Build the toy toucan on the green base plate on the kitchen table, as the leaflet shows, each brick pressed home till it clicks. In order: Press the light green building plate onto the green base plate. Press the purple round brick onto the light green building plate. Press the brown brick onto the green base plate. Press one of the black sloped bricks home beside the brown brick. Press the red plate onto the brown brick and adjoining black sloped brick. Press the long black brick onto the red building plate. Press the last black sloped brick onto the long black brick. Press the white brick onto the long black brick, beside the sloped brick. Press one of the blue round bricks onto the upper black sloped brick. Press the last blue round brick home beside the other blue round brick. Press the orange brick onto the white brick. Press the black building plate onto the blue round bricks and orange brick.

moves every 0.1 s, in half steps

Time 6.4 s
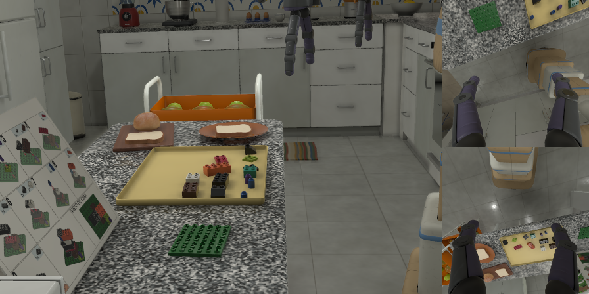C515 R587531624500600500461500408126t500426646i500574647e615454670 L537533538500600500539500592126t500575646i500426647e581438567

R504498500 L503496501
B501502501
B503507504
B506515508
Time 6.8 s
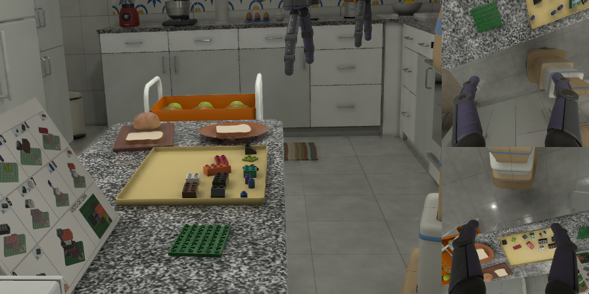C515 R586531622500600500462500408126t500426646i500574647e613454668 L536532536500600500538500592126t500575646i500426647e580438566

R499498498 B510523512
L500500496 B513531516
B516537519
B518544523
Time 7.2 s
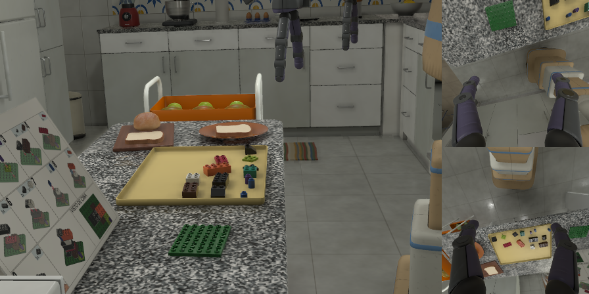C515 R574531608500600500466500406126t500426646i500574647e601454657 L529533520500600500534500594126t500575646i500426647e572438553

B520550526
B523557529
B525560531
B525562532
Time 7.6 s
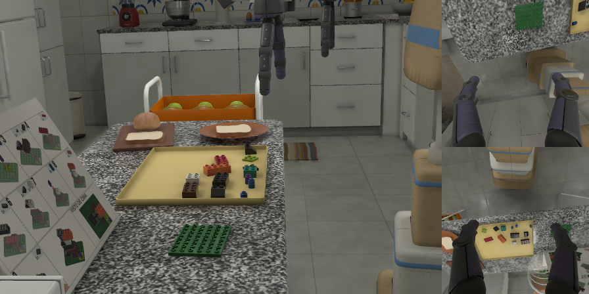C515 R556531583500600500475500403126t500426646i500574647e580454635 L519533491500600500526500597126t500575646i500426647e560438530

B526566534
B527569535
B527569536
B528569536
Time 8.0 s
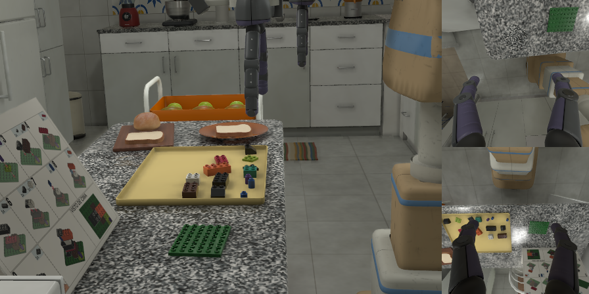C515 R538531551500600500485500401126t500426646i500574647e557454606 L510533455500600500516500599126t500575646i500426647e547438498

B527568535
B527567534
B525564533
B524559531
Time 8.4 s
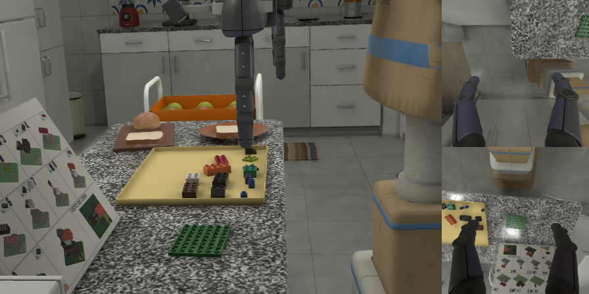C515 R524531518500600500494500400126t500426646i500574647e537454575 L505533421500600500506500600126t500575646i500426647e538438467

B522555528
B520549525
B518544522
B515537519
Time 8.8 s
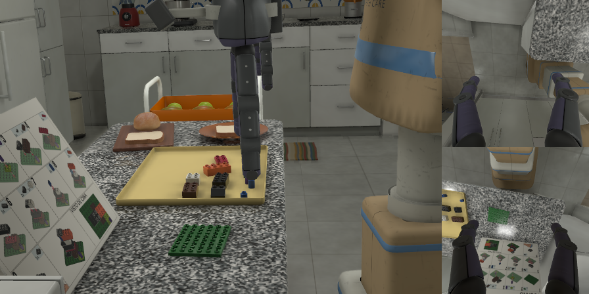C515 R515531494500600500501500400126t500426646i500574647e523454550 L504533395500600500499500600126t500575646i500426647e533438443

B512529515
B509522512
B506514507
B503506503
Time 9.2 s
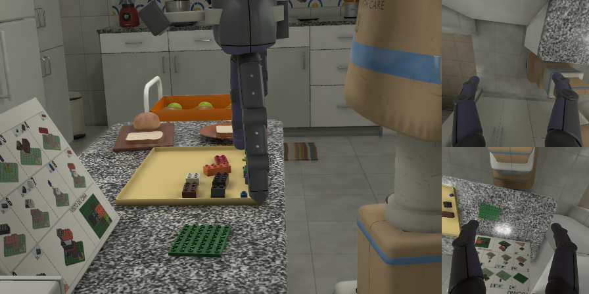C515 R513531484500600500504500400126t500426646i500574647e518454538 L504533385500600500496500600126t500575646i500426647e531438431

hold
hold
hold
hold
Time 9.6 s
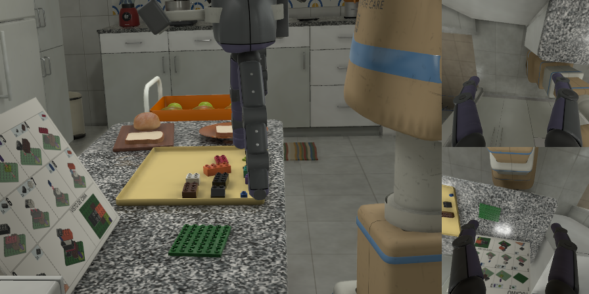C515 R513531484500600500504500400126t500426646i500574647e518454537 L504533385500600500496500600126t500575646i500426647e531438430

L502498499
hold
hold
hold
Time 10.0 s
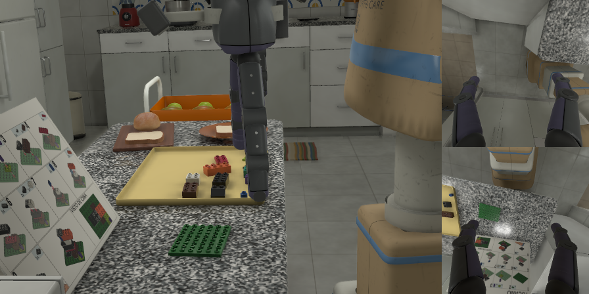C515 R513531484500600500504500400126t500426646i500574647e518454537 L504533385500600500496500600126t500575646i500426647e531438430

hold
hold
hold
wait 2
R502502512t500504500i500496500
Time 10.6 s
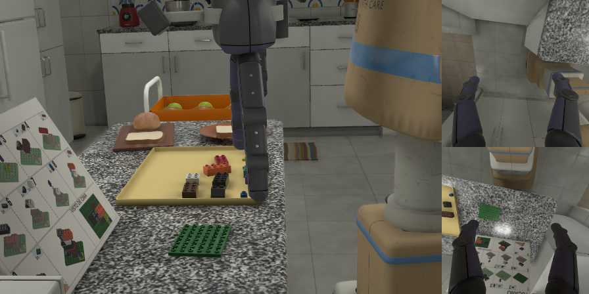C515 R513531484500600500504500400126t500426646i500573647e518454537 L504533385500600500496500600126t500575646i500426647e531438430

R503506520t500512500i500488500e494496517
R504514533t500512500e492494529
R503520546t500510499i500490499e490492540
R503530563t500507500i500489500e489488556
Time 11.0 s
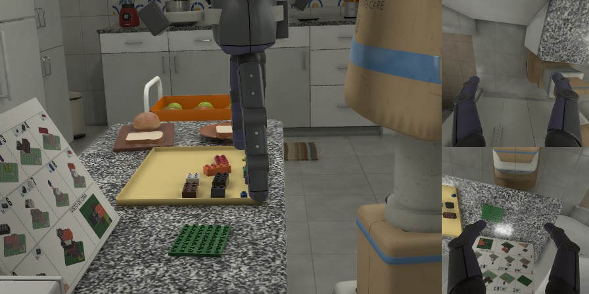C515 R513535491500600500504500400103t500440646i500559647e516453543 L504533385500600500496500600126t500575646i500426647e531438430

R505536580t500505500i500489500e487490567
R506538592500498500500t500505500i500488500e480504576
R507540602t500506500i500489498e476516587
R504540606500498500500t500507500i500488493e479522590
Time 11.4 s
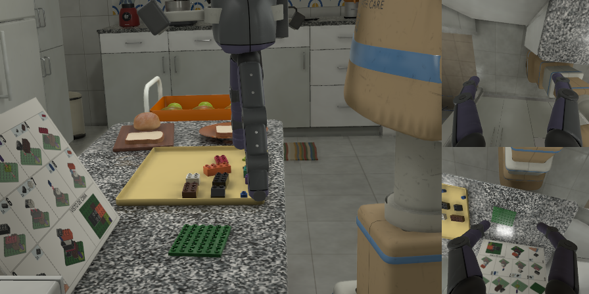C515 R513543508500600500505500400084t500446646i500547646e512453559 L504533385500600500496500600126t500575646i500426647e531438430

R505540607t500508500i500487487e487524593
R506540609502498499500t500508498i500488486
R508538609502498499500t500508495i500490491
R506538609500496500500t500508492i500497496
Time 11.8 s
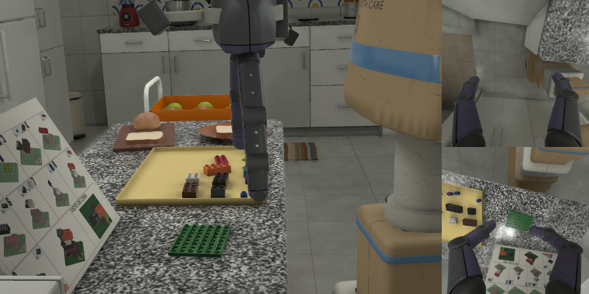C515 R514552530500600500506500400057t500457644i500530632e511459579 L504533385500600500496500600126t500575646i500426647e531438430

R505536607t500510489i500498499
R506536609502498499500t500511489i500496500
R505532607503498501500t500509493e537532595
R506532609t500506497e550532596
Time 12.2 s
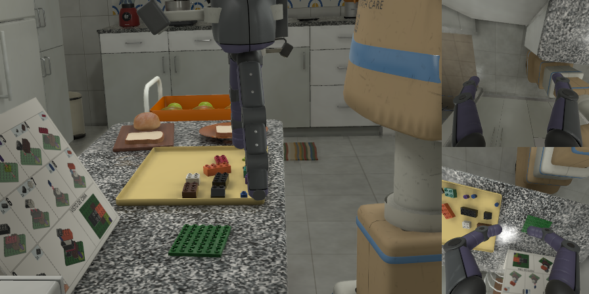C515 R514561556500600499509499400038t500471631i500526631e516466601 L504533385500600500496500600126t500575646i500426647e531438430

R506532609503496501500t500497503i500495498
R505534607t500504500i500485493
R504534610t500500498i500501500
R505534607500498500500
